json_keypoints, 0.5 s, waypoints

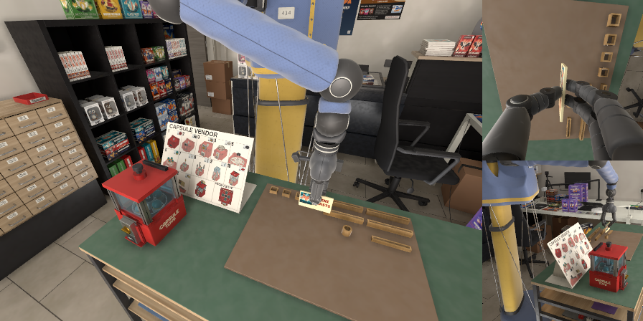R 727 1 174, -6 4 -100, -92 39 7, 0, tips 0 -11 176, 15 10 178, -15 10 178. Base. Camera 1244 -208 650, -84 -4 -55, -3 100 -2
{"arm": {"points": [734.1, -3.4, 293.9, 735.9, -2.8, 173.5, 717.5, 5.0, 175.0], "thumb": [0.0, -11.0, 175.9], "index": [15.2, 10.0, 177.6], "middle": [-15.2, 9.6, 177.7]}, "base": [0.0, 0.0, 0.000]}

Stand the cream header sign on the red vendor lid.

{"arm": {"points": [698.8, -197.0, 348.7, 699.2, -197.2, 228.3, 681.1, -188.9, 229.9], "thumb": [0.0, 17.7, 159.0], "index": [15.2, -12.2, 166.1], "middle": [-15.2, -14.3, 165.4]}}
